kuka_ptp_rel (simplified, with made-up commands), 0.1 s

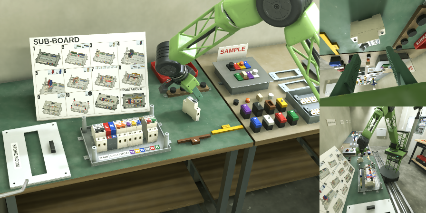R joints -1 38 101 -37 61 -45, 810 -118 100, -19 -53 -82, 94 -34 0, 56. Torso joints 566. Base. Camera 176 1213 1165, 40 -68 -61, -84 -54 5

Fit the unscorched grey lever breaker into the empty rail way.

PTP_REL {A1 -0.03, A2 0.18, A3 0.13, A4 -0.09, A5 -0.22, A6 0.22}
